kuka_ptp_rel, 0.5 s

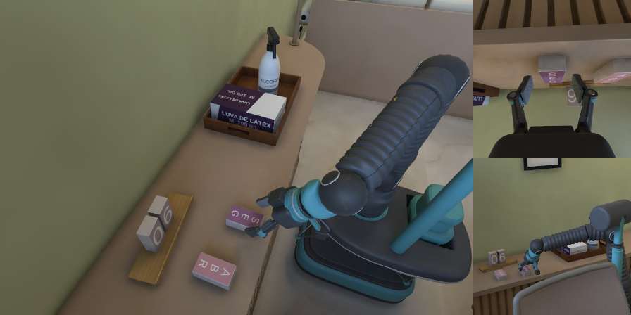R joints -66 5 99 -41 64 -100, 399 419 47, 64 0 -77, 0 100 0, 70. Torso joints 155. Camera 322 731 611, 25 -62 -74, -93 -36 -1

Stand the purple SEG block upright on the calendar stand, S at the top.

PTP_REL {A1 0.51, A2 0.49, A3 1.23, A4 -0.54, A5 -1.63, A6 0.87}
